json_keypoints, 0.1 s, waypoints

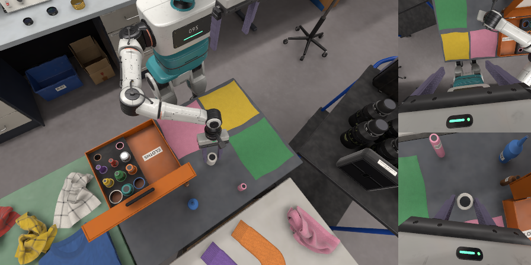R 603 -200 905, 31 -14 -94, -39 -92 0, 58. L 373 -9 1338, 0 0 -100, 0 -100 0, 128. Base. Camera 758 -439 1849, -29 26 -92, 58 81 5
{"right": {"points": [565.4, -183.7, 1018.3, 618.3, -164.0, 905.4, 587.8, -235.9, 905.5]}, "left": {"points": [372.6, -9.0, 1458.4, 372.8, -83.3, 1338.6, 372.7, 64.7, 1338.3]}, "base": [0.0, 0.0, 0.000]}

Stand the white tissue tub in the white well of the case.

{"right": {"points": [565.5, -183.8, 1018.8, 617.6, -165.8, 906.0, 588.7, -234.1, 906.1]}, "left": {"points": [372.2, -9.0, 1458.3, 372.4, -83.2, 1338.4, 372.3, 64.8, 1338.1]}}
